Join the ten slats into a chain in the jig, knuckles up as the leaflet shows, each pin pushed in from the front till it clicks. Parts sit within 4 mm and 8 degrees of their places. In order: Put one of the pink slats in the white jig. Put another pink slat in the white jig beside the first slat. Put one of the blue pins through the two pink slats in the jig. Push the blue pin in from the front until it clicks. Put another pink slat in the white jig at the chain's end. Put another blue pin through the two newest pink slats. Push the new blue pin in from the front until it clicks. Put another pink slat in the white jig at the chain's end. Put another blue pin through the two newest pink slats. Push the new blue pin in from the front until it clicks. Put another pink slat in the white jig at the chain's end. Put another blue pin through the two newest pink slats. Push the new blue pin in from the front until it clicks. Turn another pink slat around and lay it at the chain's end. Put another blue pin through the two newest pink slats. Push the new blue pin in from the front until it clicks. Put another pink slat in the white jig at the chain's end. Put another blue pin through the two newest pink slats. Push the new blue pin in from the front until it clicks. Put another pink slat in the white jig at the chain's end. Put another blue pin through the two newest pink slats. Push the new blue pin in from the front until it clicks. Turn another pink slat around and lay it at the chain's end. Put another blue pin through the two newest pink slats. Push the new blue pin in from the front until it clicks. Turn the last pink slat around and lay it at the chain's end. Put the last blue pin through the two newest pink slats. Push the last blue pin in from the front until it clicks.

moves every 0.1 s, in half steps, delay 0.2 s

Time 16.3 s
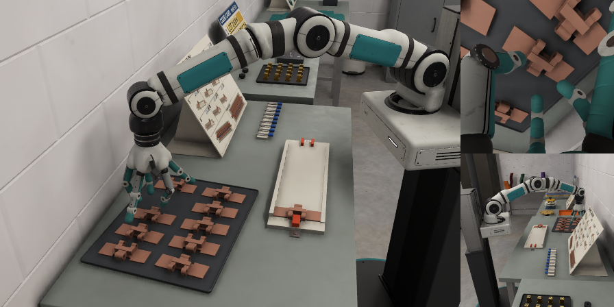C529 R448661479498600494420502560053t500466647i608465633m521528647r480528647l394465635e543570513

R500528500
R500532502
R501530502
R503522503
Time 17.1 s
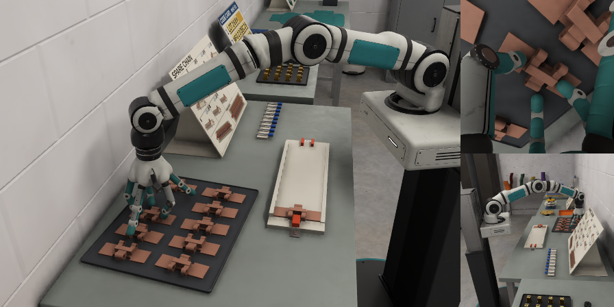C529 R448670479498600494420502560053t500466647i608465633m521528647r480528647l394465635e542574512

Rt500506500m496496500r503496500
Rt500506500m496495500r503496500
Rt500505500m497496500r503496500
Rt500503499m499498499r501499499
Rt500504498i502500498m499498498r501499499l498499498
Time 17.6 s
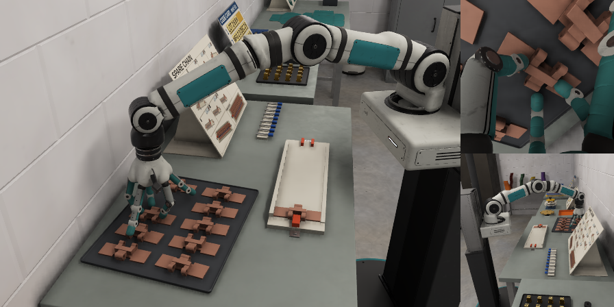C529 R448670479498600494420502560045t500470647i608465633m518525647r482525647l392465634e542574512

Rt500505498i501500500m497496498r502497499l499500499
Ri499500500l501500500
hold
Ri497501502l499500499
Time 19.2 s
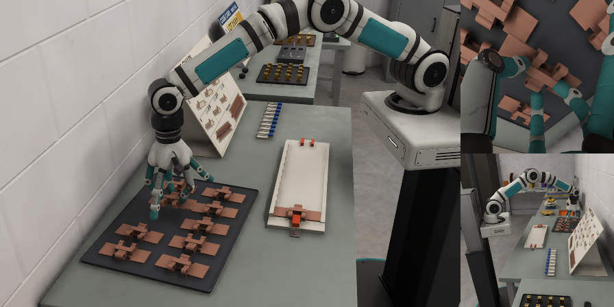C529 R464660480501600493419504558040t500473647i602467638m517524647r484522646l397467638e550556514

R631498513498496493500
R631498513498494493500
R633500513498494491500
R633500511498496491500
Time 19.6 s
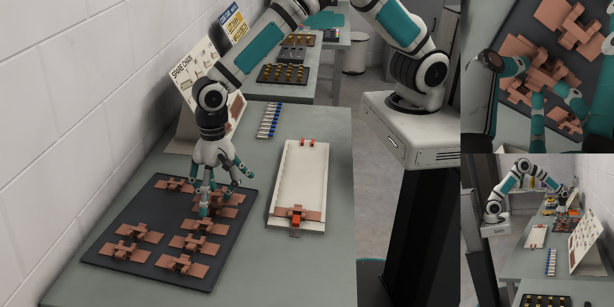C529 R492660483505600492417508556040t500473647i602467638m517524647r485522646l397467638e564538516

R631498513498496493500
R627498512498496493500m499495499r500499499
R611500512498496493500
R591500509500496494500
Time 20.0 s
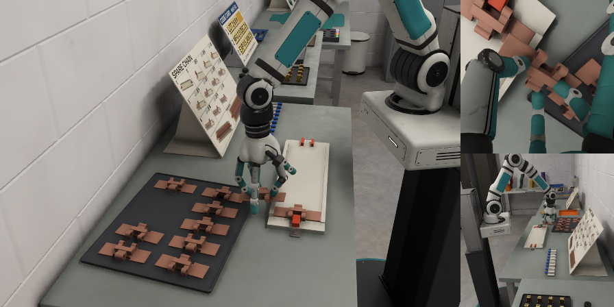C529 R523660485510599491416513552040t500473647i602467638m517524647r485522646l397467638e582524519

R564498508
R542498505499500496500
R526498503499500498500
R516498504
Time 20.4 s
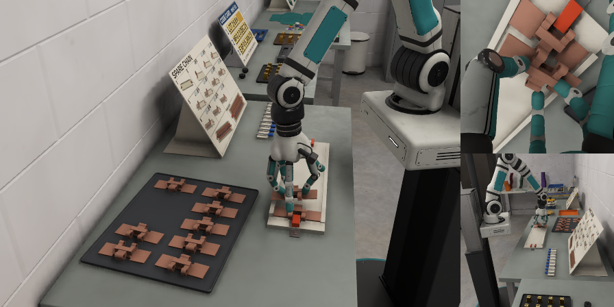C529 R537660486512599490415515551040t500473647i602467638m518524647r485522646l397467638e588521521

R507498504
hold
hold
hold
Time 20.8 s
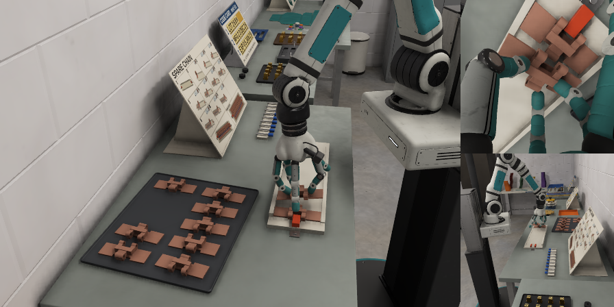C529 R540660486513599490415516551040t500473647i602467638m518524647r485522646l397467638e590520521

R501504502500502498500
R501512502501504496500
R501514502
R501510502
R500504502
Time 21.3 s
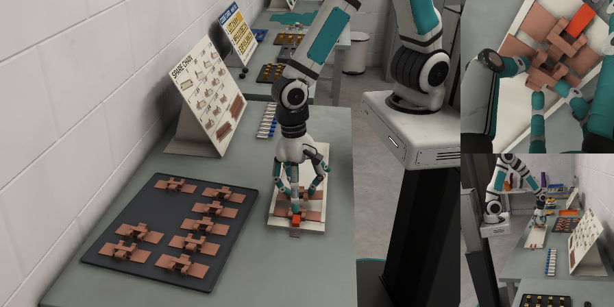C529 R540661486515598490416517552040t500473647i602467638m518524647r485522646l397467638e589521521

R497502503
R497502503m497495498r499499500
R501502502
R504502501
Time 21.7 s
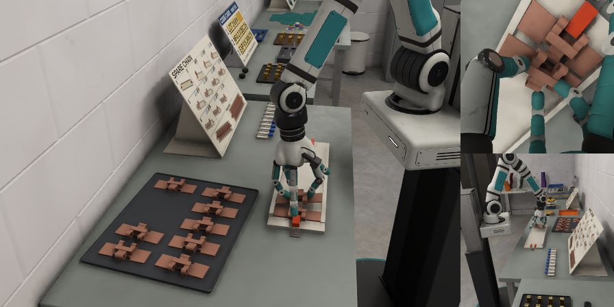C529 R540663486515598490417518552040t500473647i602467638m518524647r485522646l397467638e587522520

R506502501501500502500
R504504501501500504500
R504506501502500509500
R506508501503500513500
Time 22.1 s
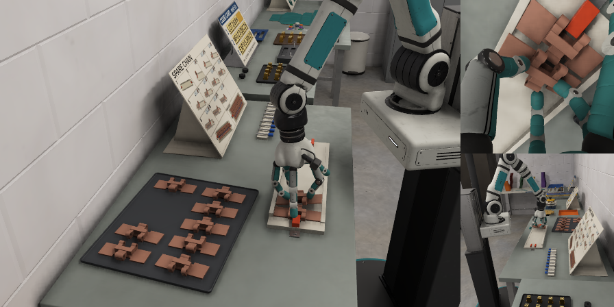C529 R540664487514599491417517552040t500473647i602467638m517524647r484522646l397467638e587522520

R506506501504500517500
R504506501504500517500
R504506501502500515500
R504506501501500511500
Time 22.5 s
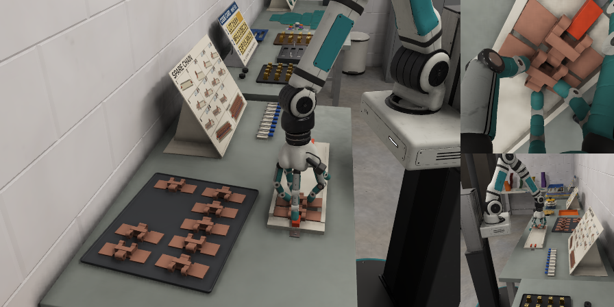C529 R540666486506600493415508553040t500473647i602467638m517524647r484522646l397467638e589521519

R504504501500500506500
R502502500
R500500500t500503499m499496498r500501500l497499498
Rt500501500m500499500r500501500l499500499
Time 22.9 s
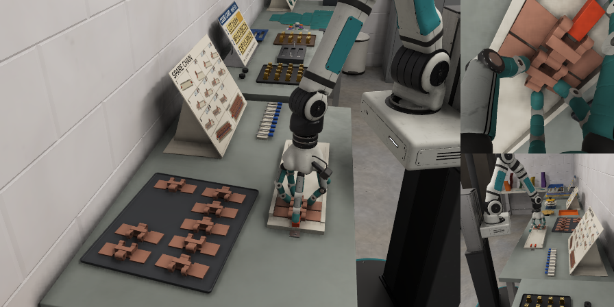C529 R540668486497600494415501553040t500473647i602467638m517524647r484522646l397467638e591520519

Rt500499500m500501500l499500500
Rm500501500r499500500
Rt500499500m501501500r499501500l502500501
Rt500499500l501500501
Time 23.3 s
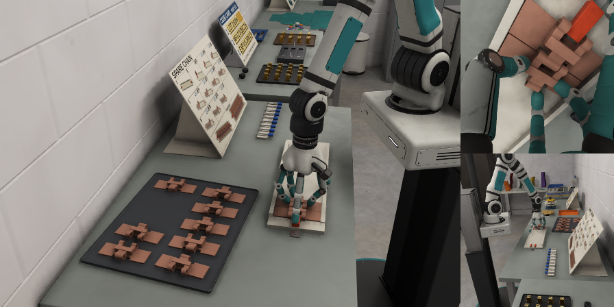C529 R540668486497600494415501553041t500472647i602467638m518525647r484522646l396467637e590520518

Rt500497500m502502500r498503500
Rt500495500m502502500
Rt500497500
hold
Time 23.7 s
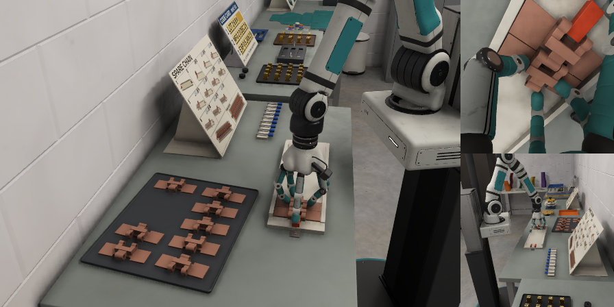C529 R540668486497600494415501553046t500469647i602467638m519527647r483524646l398467639e590520518

Ri504498497l495498496
hold
Ri504499497
hold
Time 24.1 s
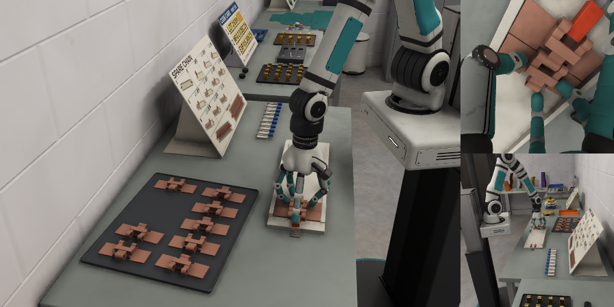C529 R540668486497600494415501553049t500467647i604466637m520528647r482525646l396466637e590520518

hold
R501490502
R501480502
R501466502i503499498m500499499r499501500l497499498
R502460500i504498496l496499496
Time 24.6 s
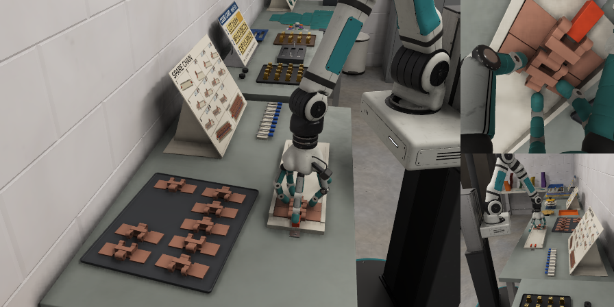C529 R540667486497600494415501553049t500467647i606466635m520528647r482525646l393465635e591520519

R504464501i504498496r499501501l496499496
R501474502i502499497
R501486502i502499498
Ri502500498
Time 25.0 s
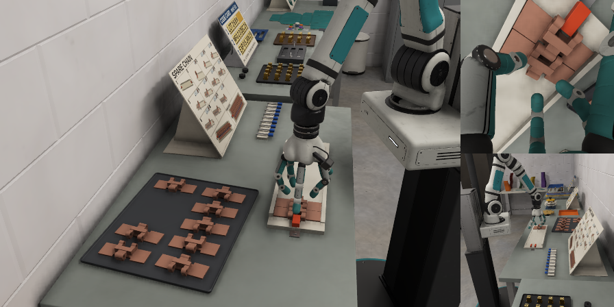C529 R540660486497600494415501553050t500467647i608465633m520527647r481526646l392465634e596518522

hold
hold
Ri504499497 B499502500
B496509500
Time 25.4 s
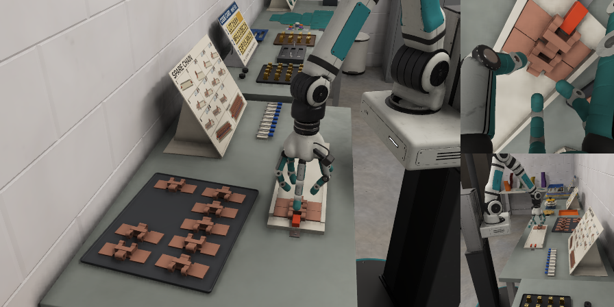C529 R540659486497600494415501553050t500467647i606466635m520527647r481527647l393465634e597517522

B491518500
Ri504498497 B487527500
Ri504498496 B484535500
B481541500
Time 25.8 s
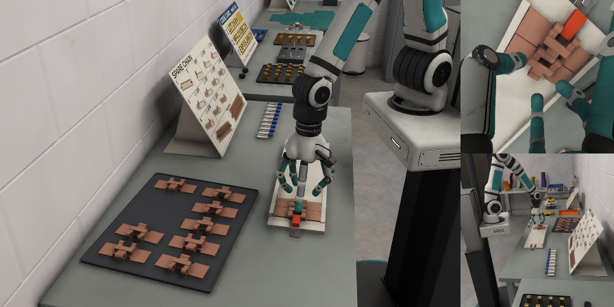C529 R542659483498600494415501553050t500467647i608465633m520527647r481527647l393465634e600517519

B479544500
B479545500
B479545500
B480542500
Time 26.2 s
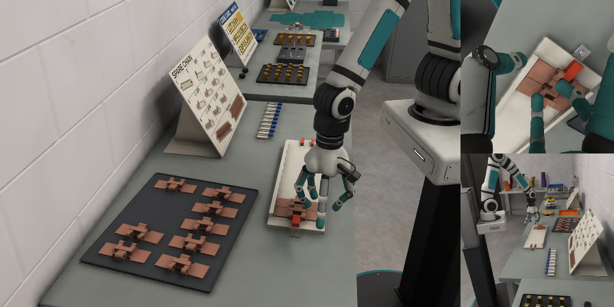C529 R552659467497600494415501553050t500467647i612463630m520527647r481527647l393465634e609517503

B483536500
B486529500
B490521500
B495511500
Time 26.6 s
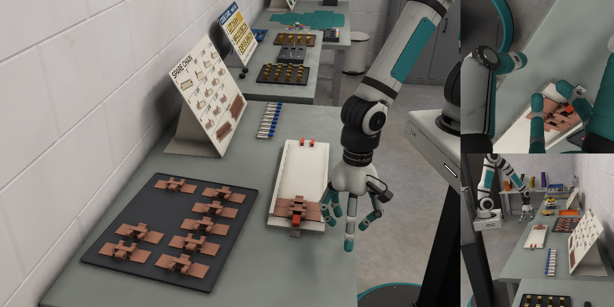C529 R562659449497600495415500553050t500467647i612463630m520527647r481527647l393465634e619517486

hold
hold
hold
hold
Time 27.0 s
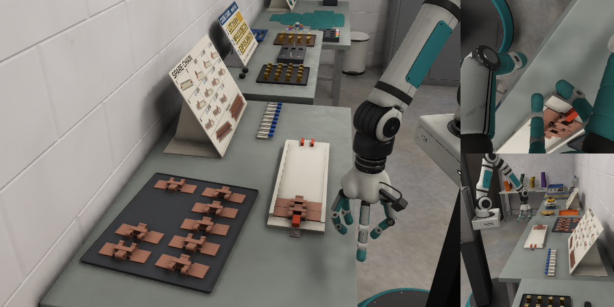C529 R566659444497600495415501553050t500467647i612463630m520527647r481527647l393465634e623517481

hold
hold
hold
R498498516500504500500t500503500m499499500r501498500l494498495
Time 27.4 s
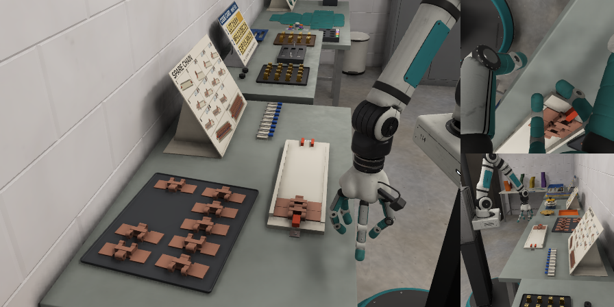C529 R565659444497600494415501553050t500467647i612463630m520527647r481527647l393465634e622517481

R494500533500510500500t500507500m497496500r503496500
R487502561500520500500t500509500m495493500r505493500
R483502584500528498500t500510500m493492500r506491500
R477502608500534498500m493491500r507491500
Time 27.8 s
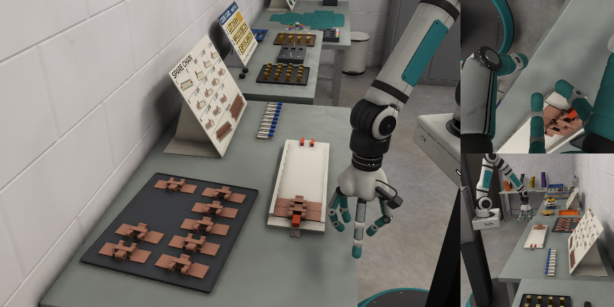C529 R565659448497600495417501556046t500470647i612463630m519526647r482525647l390464632e622517482

R473502621502538499500t500506500m497496500r504495500
R471504629504542501500t500504499m497495499r503496499
R471504629504542501500t500504498r502497498l499500499
R471504629502542499500t500504498i496501503m498497498r502497498l501500501
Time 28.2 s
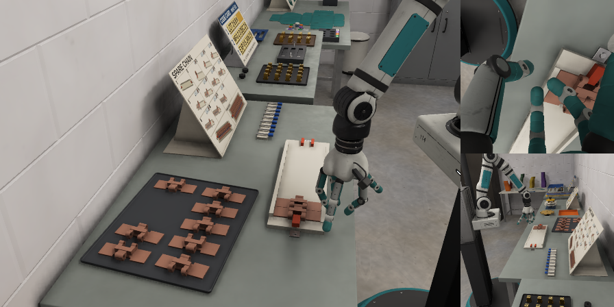C529 R560660469498600495433502574024t500480647i612463630m512517647r488516647l389464631e621517489

R469504630502542499500t500501500i501500499m499499500r501499500l498499498
R471504631504542501500t500501500i500501500m499499500r501499500l499500499
R471504629504542501500i497501503m499499500l501500501
R471504629504542501500t500502499i495502505r501499499l503501503
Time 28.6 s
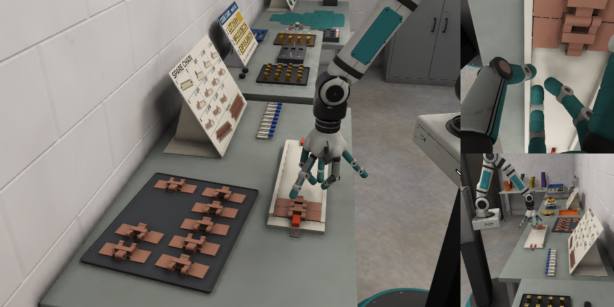C529 R553661496497600497459502591016t500485646i610464631m510514646r490513645l389464631e617518497

R471504631504542501500t500499501i502499498m500500501r499501501l498499498
R469504630502542500500r499501501
R469504628502542500500t500498501
R469504628504542501500i504499496l499500499
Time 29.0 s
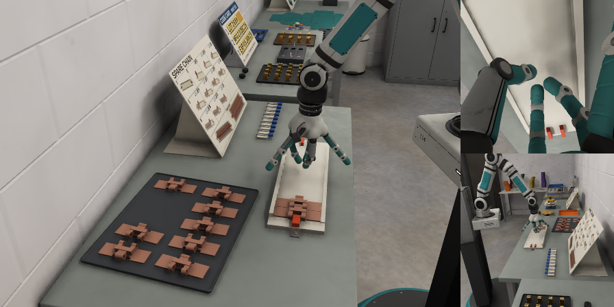C529 R547662524496600499488501599015t500485646i609465633m510513646r491513646l390464632e612521506

R471504629504542501500
R471504629504542501500
R472504625502540500500l498500498
R473504613501536502500l498499498
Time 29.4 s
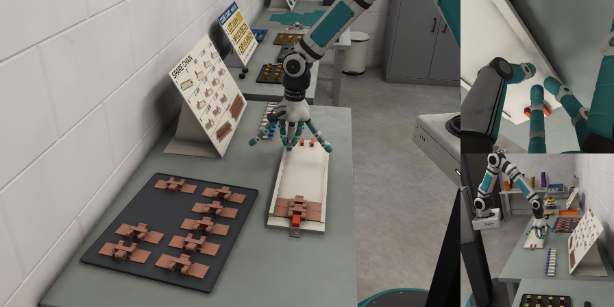C529 R540663551496600501520500598017t500483647i610464632m510513647r490513646l388464630e605526518

R478502595503532503500
R485500566504522501500
R492498541502514500500l499500499
R497498518
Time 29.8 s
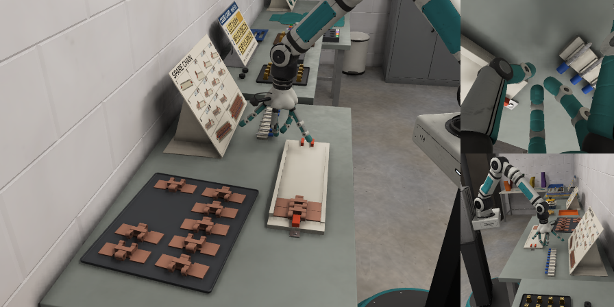C529 R535664575496600502545500589017t500483647i610464631m510513647r490513646l388464630e600534530

R501498504501502502500
hold
Rl498499498
hold
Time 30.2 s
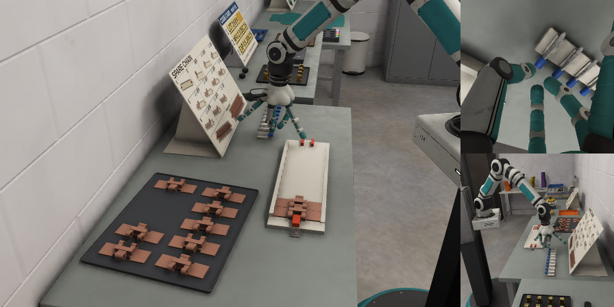C529 R533664581496600503551500586017t500483647i610464631m510513647r490513646l389464631e599536532

hold
Rl500500499
R501498496
Rl499500499
Rl498499498
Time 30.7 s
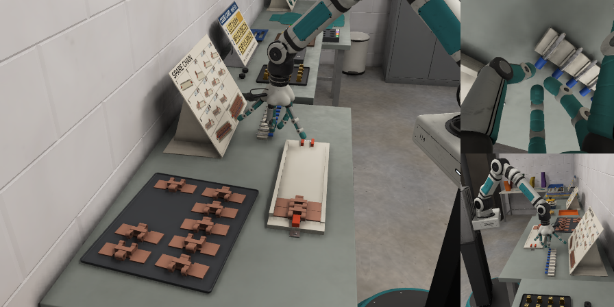C529 R533664581495600504551499586017t500483647i611464631m510513647r490513646l388464630e599536532

Rl498499498
Rl497499497
R500504500
R498512501
R496520501
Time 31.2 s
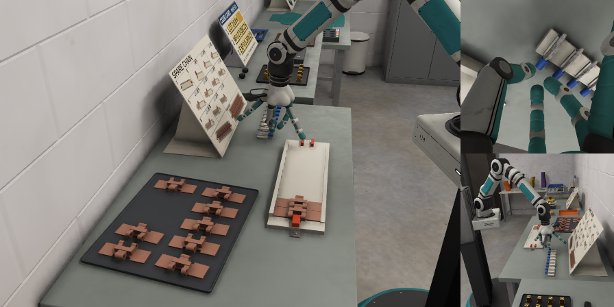C529 R533664581495600504551499586017t500483647i611464631m510513647r490513646l389464631e599536532

R493522502
R496522501500498500500
R500520500
R502512500
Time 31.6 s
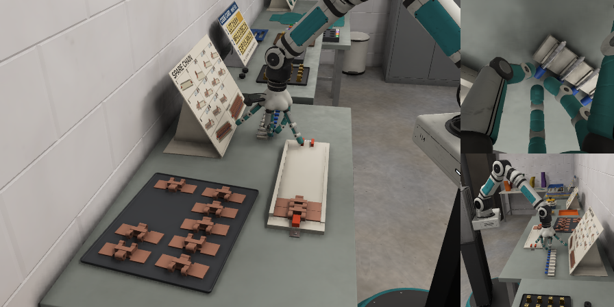C529 R532669581495600503551499586017t500483647i611464631m510513647r490513646l389464631e597539533

hold
hold
Rt500502500i502499498m500499500r501499500l498500498
Rt500505500m498496500r503496500
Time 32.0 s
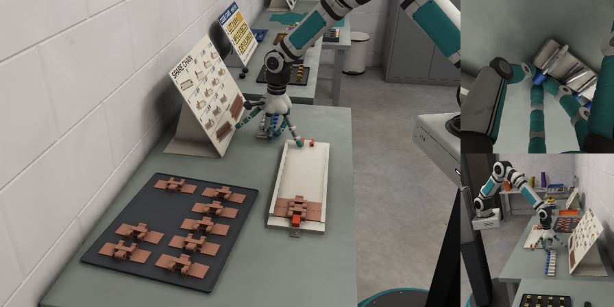C529 R531671581495600503550499586017t500483647i611464631m509513646r490513646l389464631e595540534

Rt500505500
Rt500505500m497496500r503496500
Rt500500499m500500499r503496500
Rm500500499r503495499
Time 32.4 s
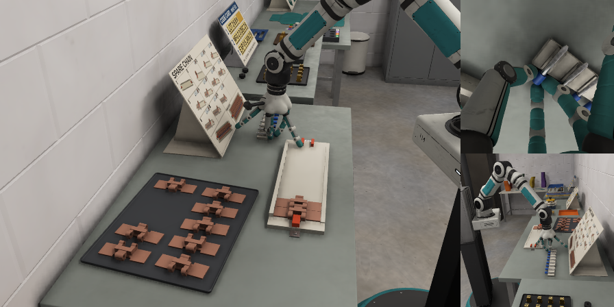C529 R531671581495600503550499586010t500487647i611464631m508511647r492510647l390465632e595540534

Rt500504498m498497498r501498498l498499498
Ri500500499r501500499l499499499
Ri499500500
Rl500500499
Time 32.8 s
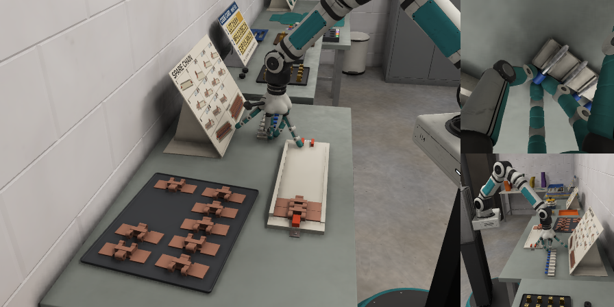C529 R532671581495600503550499586009t500487647i611464631m508510647r493509647l390464632e595540534

Ri501500499r501499499l501500500
Rl501500501
Rl502501502
R502496499
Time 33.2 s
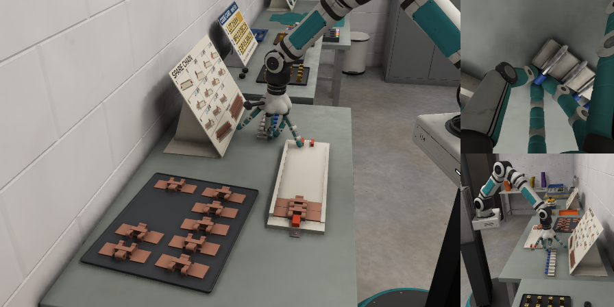C529 R531671581495600503550499586009t500488647i606465635m508511647r493509647l391464632e595540534

R502484499
R502470499
R503458495
R505454487
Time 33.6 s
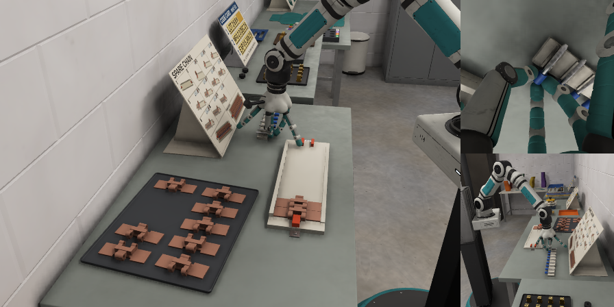C529 R532669581495600503550499586009t500488647i606466635m508511647r493509647l393465634e596540534

R511466466500498498500
R517480442
R524490415500496498500
R531496394499494498500
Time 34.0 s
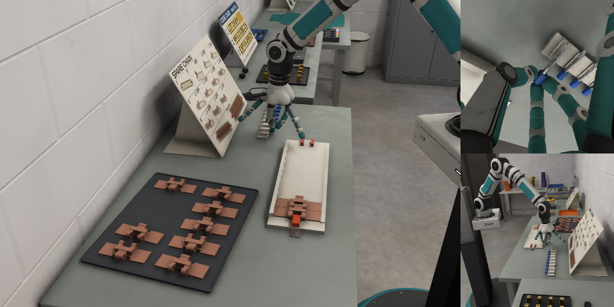C529 R533662576496600504550499587009t500488647i606466635m508511647r493509647l393465634e599535530

R536498383498494500500
R537498381498494500500
R537498381499494498500
R535500381497494497500
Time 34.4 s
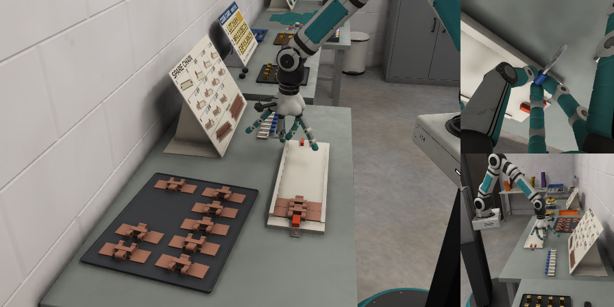C529 R539661554496600503546499589009t500488647i606466635m508511647r493509647l393465634e604527520

R535500381497494497500
R537500381498494500500
R537498381498494500500
R537498381497494497500
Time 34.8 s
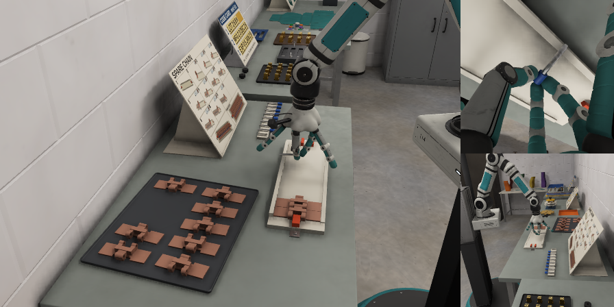C529 R546662528498600503542498591009t500488647i606466635m508511647r493509647l393465634e610522509

R535500381497494497500t500502499m497496498r502500499
R534500383496494499500
R533500387496494499500
R531500394497494497500
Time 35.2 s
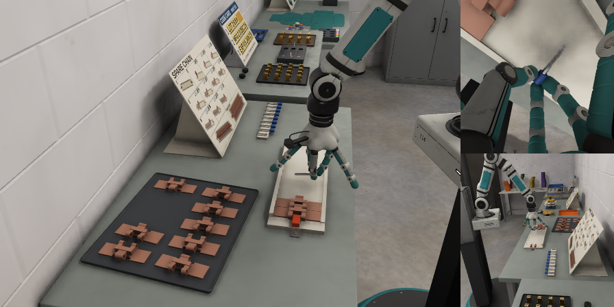C529 R554662502499600502538498593009t500488647i606466635m508511647r493509647l393465634e615518499

R524508413497496497500
R512518437
R503522464
R497520481499498498500
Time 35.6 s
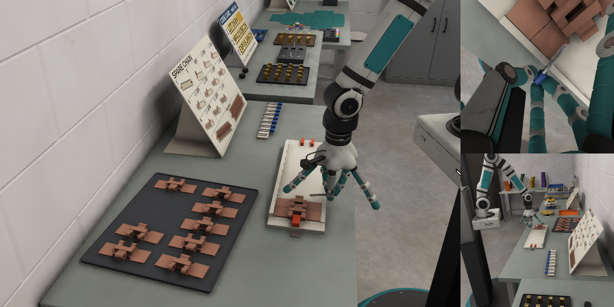C529 R560663481500600501535499594009t500487647i606466635m508510647r493509647l393465634e618517492

R496516493
R498510500498500500500
R500504502
hold
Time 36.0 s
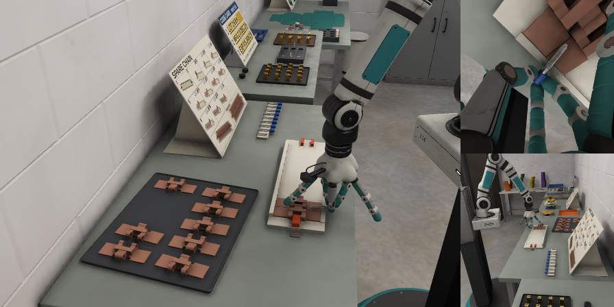C529 R559667477502600501534499594009t500487647i606466635m508510647r493509647l393465634e613520489

hold
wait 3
R503498505
hold
hold
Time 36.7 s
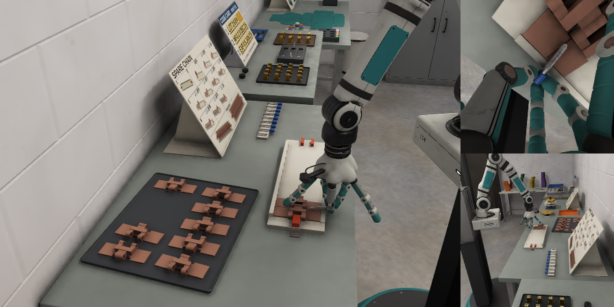C529 R559668477501600500534499594009t500487647i606466635m508510647r493509647l393465634e613520489

Rt500503499r501500500
hold
R502498500500502500500
R499498496500512498500
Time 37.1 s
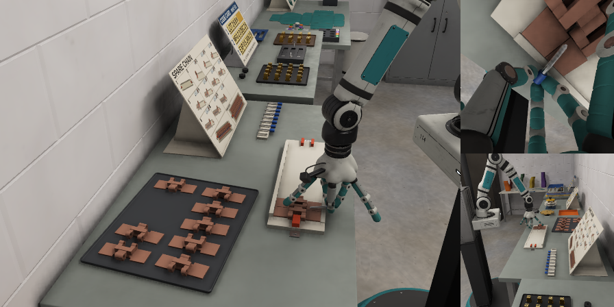C529 R559668478501600500534499594009t500487647i606466635m508511647r493510647l393465634e613520489

R498498491499524498500
R496500491499528498500
R496500493500524498500
R499498496500516500500
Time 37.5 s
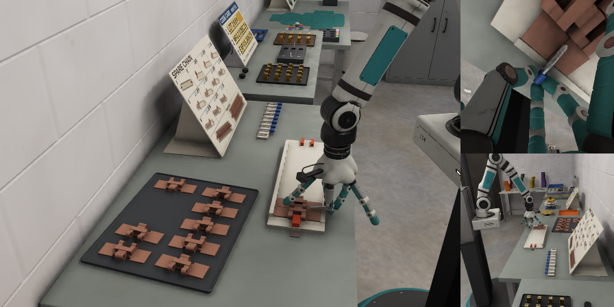C529 R558668476503600500545499589009t500488647i606466635m508511647r493510647l393465634e612520488

R501498496498510500500
R500498500
R495498503500502500500
R495498505
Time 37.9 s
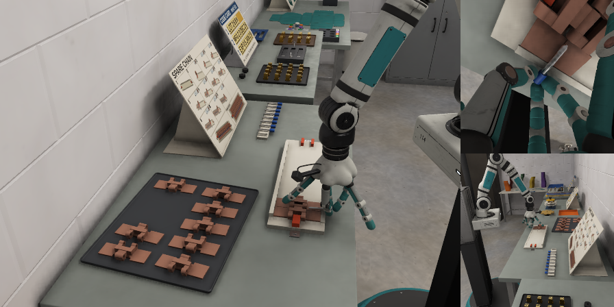C529 R558668475504600499554499584009t500488647i606466635m508511647r493510647l393465634e611521488

R495498503
R495498503
R495498505
R497500503
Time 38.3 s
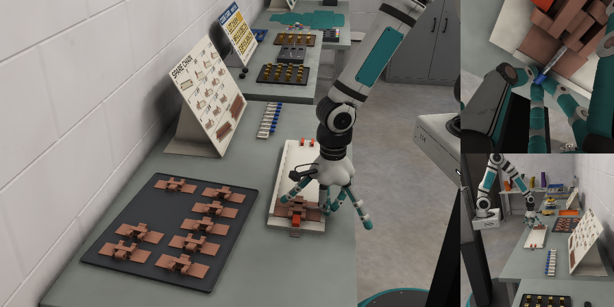C529 R556668475503600499555499584009t500488647i606466635m508511647r493510647l393465634e610521488

hold
R501498502
hold
R500498502r501499499
